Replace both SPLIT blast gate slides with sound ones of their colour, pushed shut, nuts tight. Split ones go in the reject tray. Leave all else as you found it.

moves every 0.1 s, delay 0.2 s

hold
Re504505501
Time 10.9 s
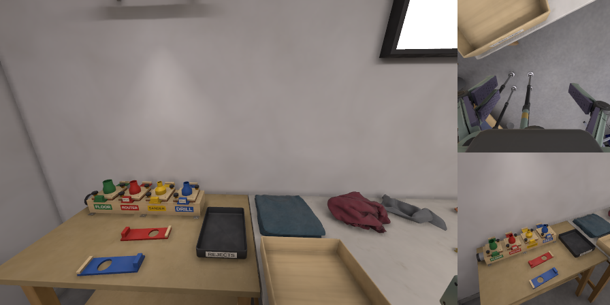C516 R579586275500600500589500455120e571551189

Re509513503
hold
Re505507502
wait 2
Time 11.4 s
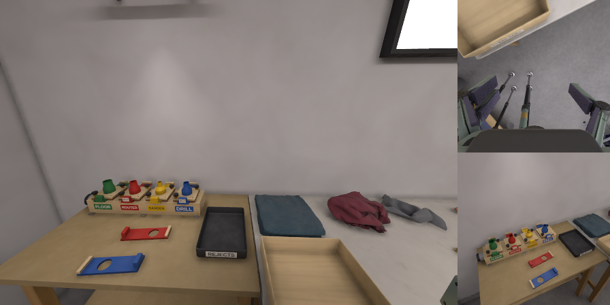C516 R579586275500600500589500455120e573554190

hold
hold
B502504503
B504509506
B506514510
B508519514
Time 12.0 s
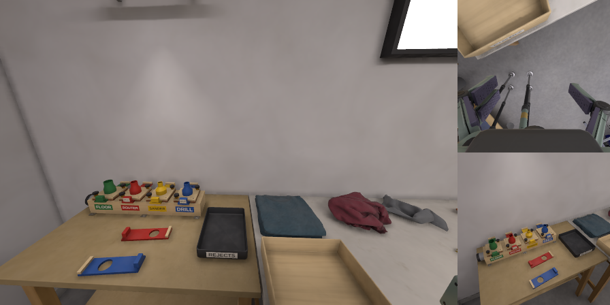C516 R579586276500600500589500455120e574555190

B510524518
B512528520
B513532523
B515536526
B516539529
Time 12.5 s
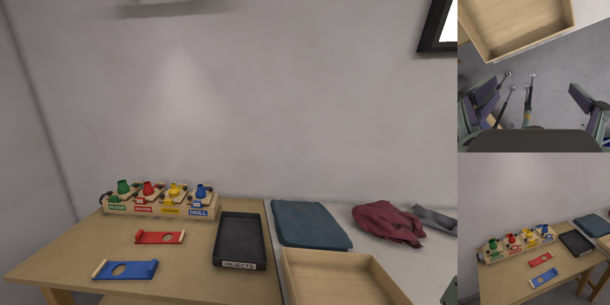C516 R579586275500600500589500455120e575555188

B517542530
B518544532
B518546533
B519546534
B519546534
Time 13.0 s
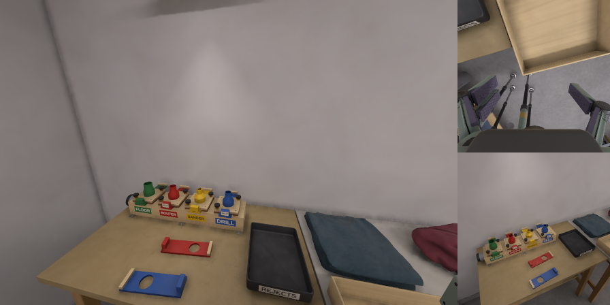C516 R579586275500600500589500455120e574555190

B519546534
B518545533
B517544532
B517542530
B516538528
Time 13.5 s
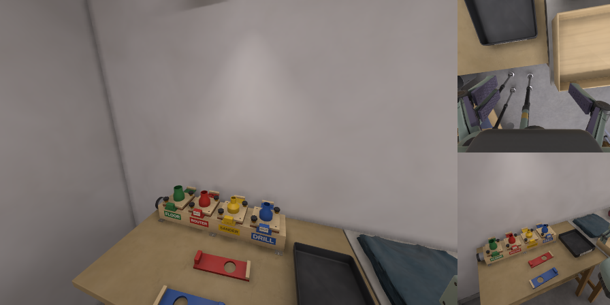C516 R579586275500600500589500455120e576555187

B515535526
B512530522
B511527519
B509522516
B508518514
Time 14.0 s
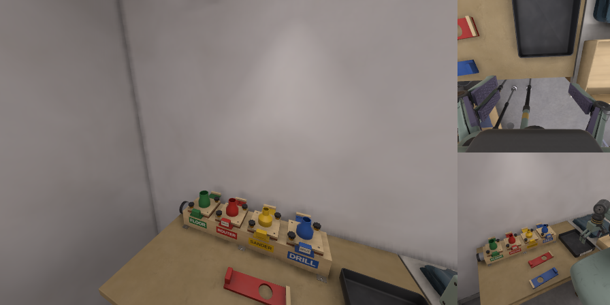C516 R579586275500600500589500455120e575555189

B506513510
B503507505
hold
hold
hold
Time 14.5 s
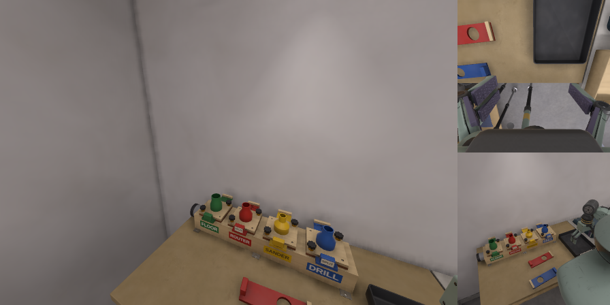C516 R579586275500600500589500455120e574555190

hold
R496499509500495500500
R493498520500490500460
R487499535500482500460
R483501546500476500460e523493545
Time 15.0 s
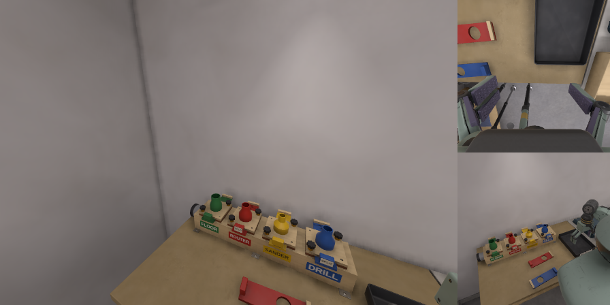C516 R578585278500600500591500459120e575555192

R480502553500473500460
R480502553500473500460
R480502554501472500460
R480503554501472500460e514498559
R480503554501472500460e509498559
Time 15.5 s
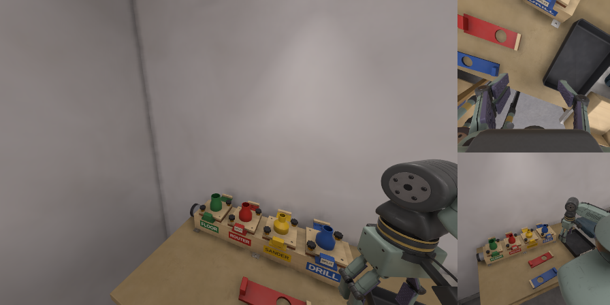C516 R569586302500600499600500500084e586552215

R479503554501472500467e505499560
R480503553501472500500
R480503553501472500500
R480503554501472500500
R480503554501473500500e490505557
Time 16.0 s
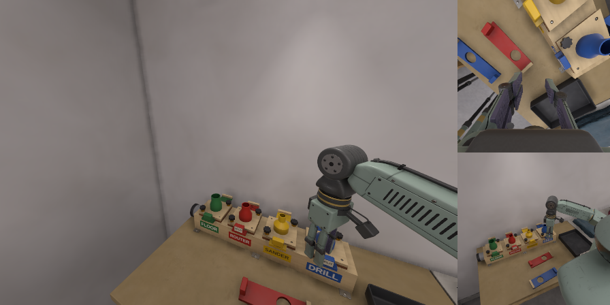C516 R559587329500600499588500548039e591552246

R480503554501473500500e485502555
R480502554501472500500
R481502554501472499500
R481503554501472499500
R481503554501472500500e471504549
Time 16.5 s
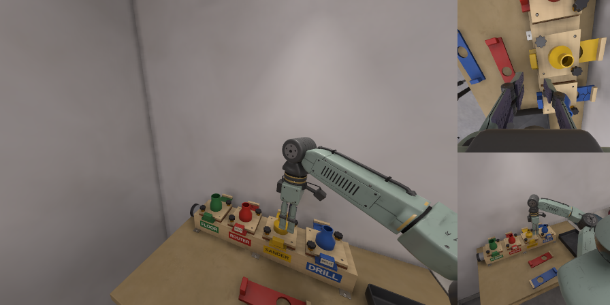C516 R549588357499600499554501584038e585554276

R481503553501472500500e467503547
R481503554501472500500e463503545
R481503553501473500500
R485502544501478500500
R489502535502482499500
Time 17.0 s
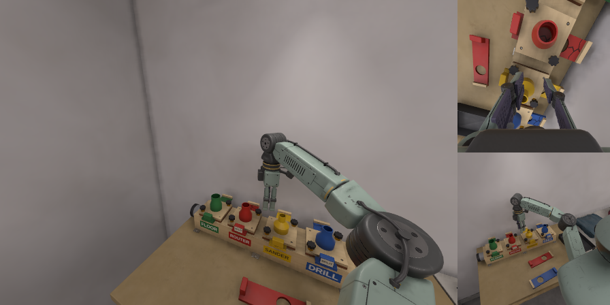C516 R539590384500600499508501600038e569557302

R495501519502490499500
hold
R502500501
hold
hold
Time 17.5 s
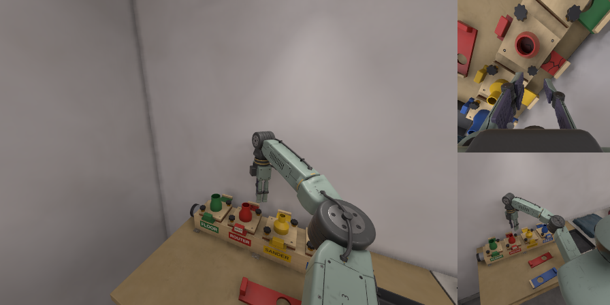C516 R534590396500600500487500599038e556558314

R499506499
R498513498
R498522497
R498527497e511511496
R498529498
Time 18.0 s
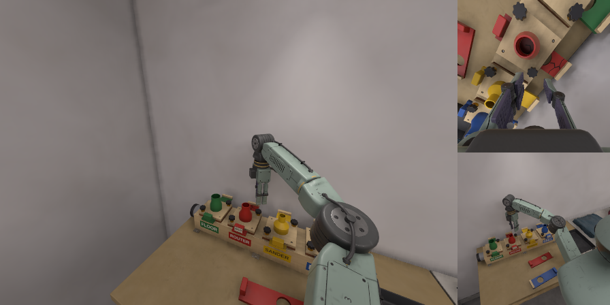C516 R534595396500600500487500599038e558561313

R499527499
R500519500
R500512500
R500505500
R500502500
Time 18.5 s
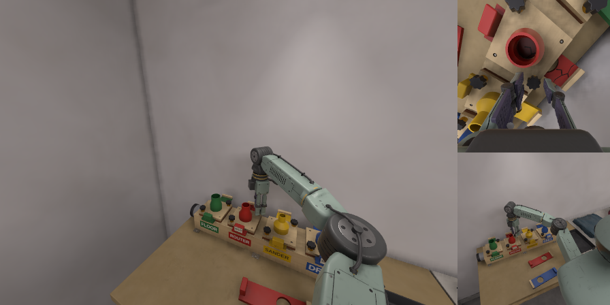C516 R533606395500600500487500599038e561566312

hold
R500500500500500501480
hold
R500500500500500500500
hold
hold
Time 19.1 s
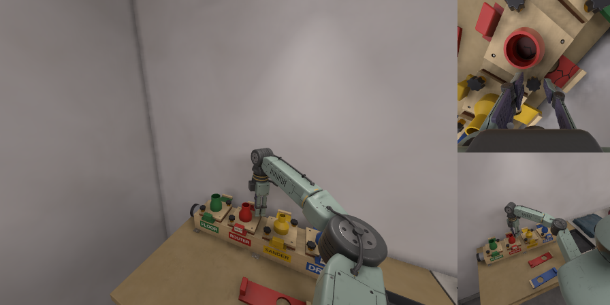C516 R533607395499600500487500599038e562567312

hold
hold
hold
hold
hold
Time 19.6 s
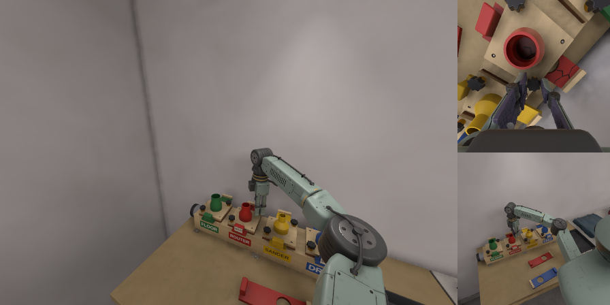C516 R533607395500600500487500599026e562567312

R500500500500500500490
hold
R500500500500488500500
R500500500500467500500e500501500
R500500500500450500500
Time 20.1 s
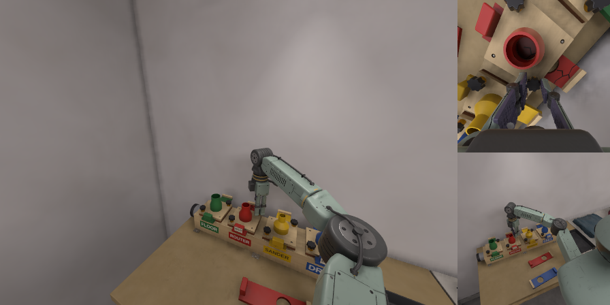C516 R533607395500600500486500599025e562567312

R500500501500444500500e499501501
R500500501500444500500
R500500501500445500500e499501501
R500500501500444500500
R500500501500445500500e499501501
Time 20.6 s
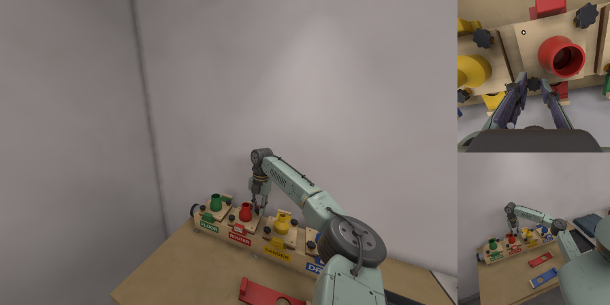C516 R533607395500600500415500552025e562568312

R500500502500456500500
R499500502500477500500
R499500502501493500500
hold
hold
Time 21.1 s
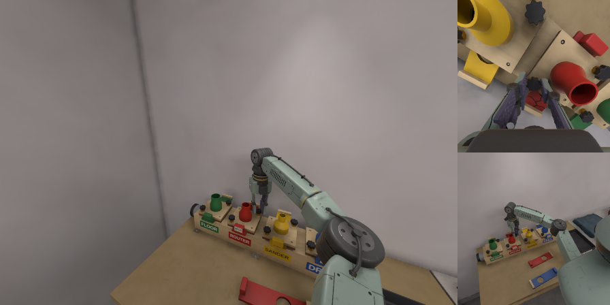C516 R534607395500600499401500486025e562568313

R500500500500500500500
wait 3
R500500500500501500510
R500500500500501500504
R500500500500500500500
hold
R500500503
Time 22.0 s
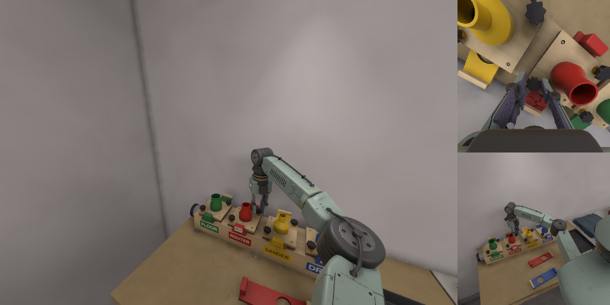C516 R534607395500600499401500486030e562568312

R501500510501500500500
R503499507
R506499487
R506499473
R500500477
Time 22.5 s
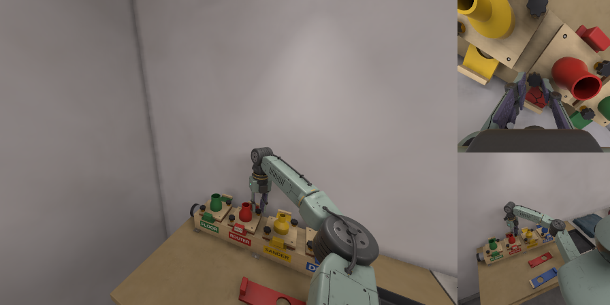C516 R534607397500600500401500485030e560569314

R493500496
R489500520e479496517
R493500531e470493523
R500500522
R507500503
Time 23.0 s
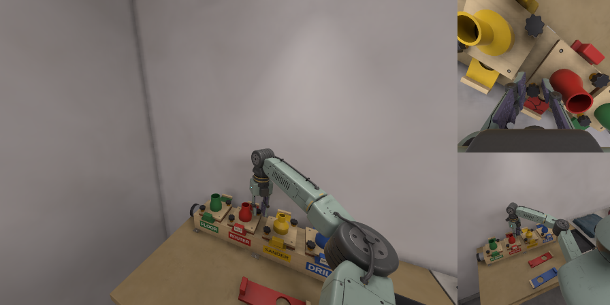C516 R533607393500600500401500486030e564569311

R510500480
R506500470
R499500476
R492500496
R489500521
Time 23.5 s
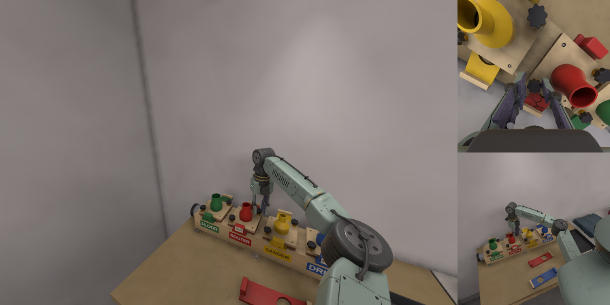C516 R535607392500600501401500485029e565569310

R493500531
R500501523
R507501503e501497499
R510500480
R506499470
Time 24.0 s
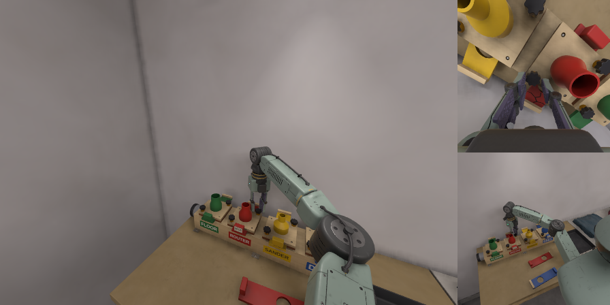C516 R533607398500600500401500485029e559569314

R500499476
R492500496
R489500521
R493501531
R500501523
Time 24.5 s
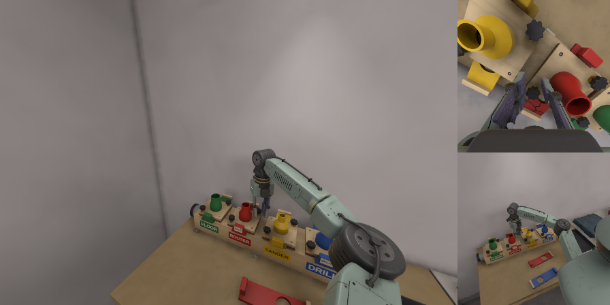C516 R534607391500600501401500486030e564569311

R507500503e500496500
R510500480
R506499470
R499500478
R492500497
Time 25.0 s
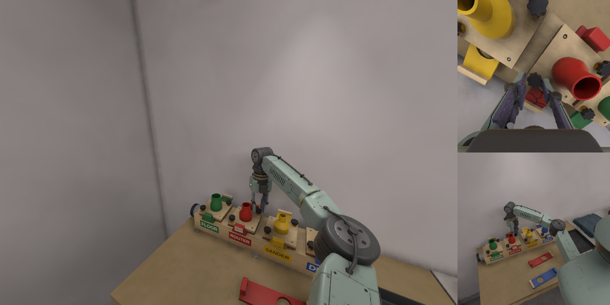C516 R535607393500600501401500485030e566569309

R489500521
R493500531
R500500522
R507500503
R510500480e522500484
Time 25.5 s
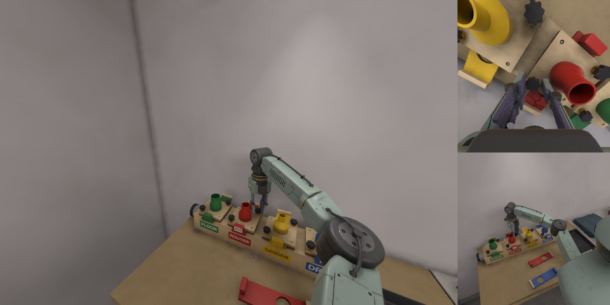C516 R533607396500600500401500486030e560569314

R506500470e528498478
R499500477e518499485
R492500497
R489501521
R492501528
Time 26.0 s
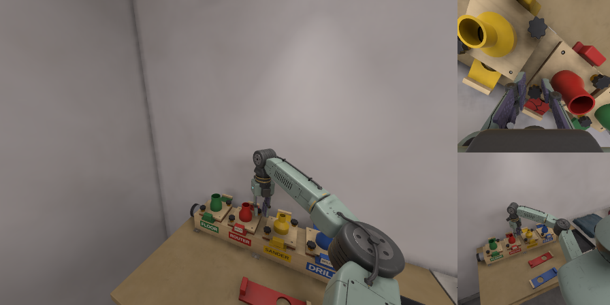C516 R535607390500600501401500486029e567569308

R498501514
R502500497
hold
hold
R500500500
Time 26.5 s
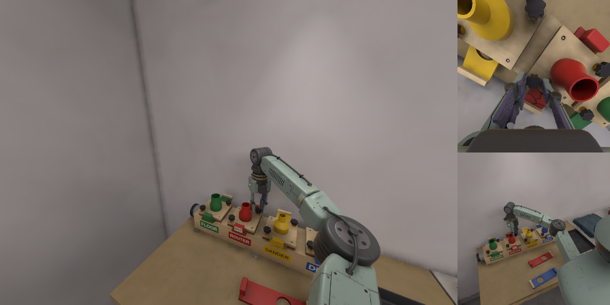C516 R533607396500600500401500485029e561569313

hold
R501500502
R501500509
R503500506
R506500487e513498490
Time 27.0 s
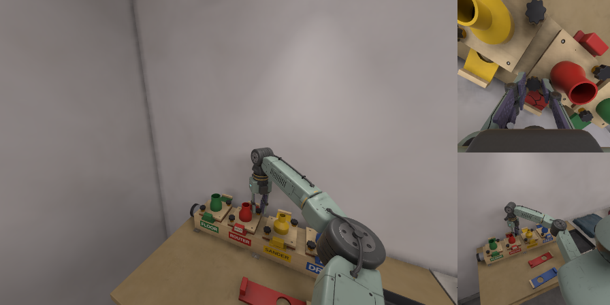C516 R534607395500600500401500485029e562569313

R506500473e525499480
R500500477
R493500497
R489501520
R493500530
